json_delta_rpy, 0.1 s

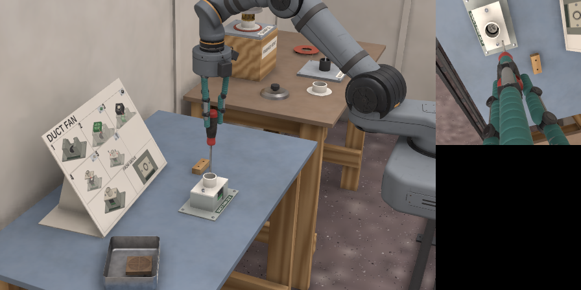R 656 -84 1055, 0 -1 -100, 89 46 0, 31. Base. Camera 2 1384 1792, 35 -82 -45, -91 -40 2

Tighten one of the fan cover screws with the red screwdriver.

{"arm": {"position": {"x": -2.2, "y": -1.1, "z": 4.3}, "rotation": {"roll": 0.0, "pitch": 0.0, "yaw": 1.3}, "grip": 0.00}}
